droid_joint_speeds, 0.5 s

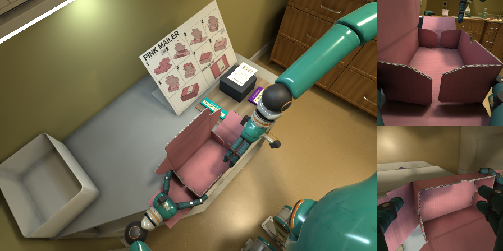R joints 145 64 -115 127 111 -37 -16, 401 -31 126, 3 42 -91, -7 91 42, 106, tips 0 -62 146, 12 61 147, -12 61 147. L joints 36 53 -13 94 131 -67 5, 462 156 38, 3 -99 -16, -100 -3 0, 126, tips 0 76 144, 12 -88 139, -12 -88 140. Torso joints 387. Base. Camera 291 210 792, 40 -25 -88, -68 -73 -10

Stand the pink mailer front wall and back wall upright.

[-1.00, 0.79, 0.50, 0.12, 0.94, 0.30, -1.57, 0.16, 0.000, 0.000, 0.000, 0.000, 0.000, 0.000, 0.000, 0.000, 0.000, 0.00, 0.00, 0.00, 0.00, 0.00, 0.00, 0.00, 0.00, 0.000, -0.008, 0.008, 0.000, 0.000, 0.000, 0.000, 0.000, 0.000, 0.001, 0.000, 0.000, 0.000]
